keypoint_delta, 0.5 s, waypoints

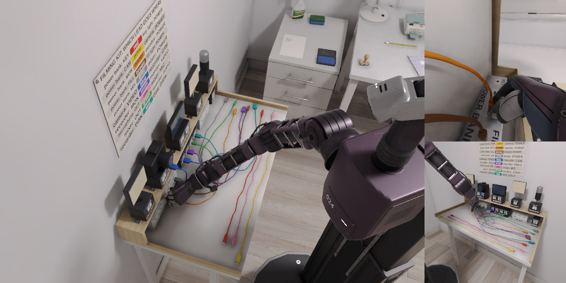R -163 1223 698, -77 60 21, -36 -13 -92, 1, tips 9 28 104, 15 46 104, 6 38 53, -8 36 47, -18 35 43. Base. Camera 2048, 0 78 62, 100 0 0

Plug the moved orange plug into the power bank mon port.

R499499502497500496501501504t500499500i500501500m500500501r500500500l500500501 B500500500
